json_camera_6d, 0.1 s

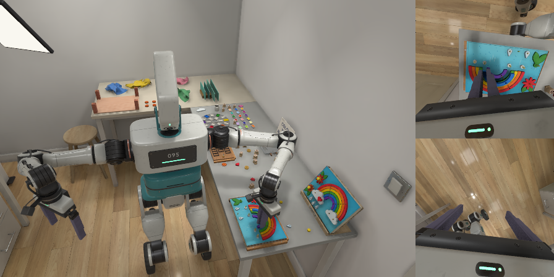R -505 321 952, -2 80 59, -91 -26 33, 128. L 237 375 1173, -2 80 59, -46 -54 71, 11. Base. Camera 1064, 2 -81 -59
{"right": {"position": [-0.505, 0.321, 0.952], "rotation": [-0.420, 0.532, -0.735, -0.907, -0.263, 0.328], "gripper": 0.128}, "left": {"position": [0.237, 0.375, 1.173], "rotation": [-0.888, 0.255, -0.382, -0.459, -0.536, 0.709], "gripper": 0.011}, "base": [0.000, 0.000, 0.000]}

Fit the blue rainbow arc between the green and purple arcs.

{"right": {"position": [-0.506, 0.321, 0.952], "rotation": [-0.420, 0.533, -0.735, -0.907, -0.263, 0.328], "gripper": 0.128}, "left": {"position": [0.237, 0.380, 1.177], "rotation": [-0.889, 0.253, -0.382, -0.457, -0.535, 0.710], "gripper": 0.000}, "base": [0.000, 0.000, 0.000]}
